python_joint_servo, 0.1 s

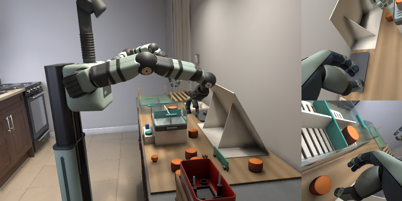R joints 108 5 41 51 13 -74 -118, 558 -28 129, 0 2 -100, -51 86 2, 49, tips 13 8 105, 20 70 105, 5 70 105, -9 34 55. L joints 145 70 52 114 59 -12 -72, 473 300 217, 0 0 -100, -87 49 0, 16, tips 13 -25 104, 20 -54 105, 5 -53 105, -8 -34 55. Torso joints 753. Base. Camera 471 -1117 462, -10 97 -23, 99 9 -6
right.servo_j([1.893, 0.082, 0.714, 0.898, 0.221, -1.292, -2.054])
right.gripper.move(0.049)
right.move_thumb(0.013, 0.008, 0.105)
right.move_index(0.020, 0.070, 0.105)
right.move_middle(0.005, 0.070, 0.105)
right.move_ring(-0.009, 0.034, 0.055)
left.servo_j([2.527, 1.227, 0.902, 1.990, 1.030, -0.208, -1.254])
left.gripper.move(0.016)
left.move_thumb(0.013, -0.025, 0.104)
left.move_index(0.020, -0.054, 0.105)
left.move_middle(0.005, -0.053, 0.105)
left.move_ring(-0.008, -0.034, 0.055)
torso.move(0.753)
base.move(0.000, 0.000, 0.000)

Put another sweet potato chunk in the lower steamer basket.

right.servo_j([1.836, 0.089, 0.695, 0.928, 0.192, -1.216, -2.067])
right.move_thumb(0.013, 0.009, 0.105)
left.servo_j([2.527, 1.229, 0.902, 1.990, 1.030, -0.208, -1.255])
left.move_ring(-0.008, -0.033, 0.055)
